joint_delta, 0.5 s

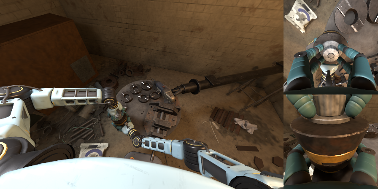R joints 26 -2 -99 57 -83 -33 -144, 363 210 783, 59 76 -26, 79 -62 0, 98, tips 18 -58 132, 19 56 132, -19 47 132, -19 -49 132. L joints 68 59 -100 120 -115 72 33, 362 210 875, 0 0 -100, 84 -55 0, 33, tips 20 25 131, 19 -25 132, -19 -23 131, -19 24 131. Torso joints 782. Base. Head 9 54. Camera 126 14 1472, 58 9 -81, 15 -99 0

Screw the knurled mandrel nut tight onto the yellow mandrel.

R501501499501498502503485t500526503i500461499m500453491r500551490 L519500475500497487143485t498471487i500542477m500540477r500460478 B500500500
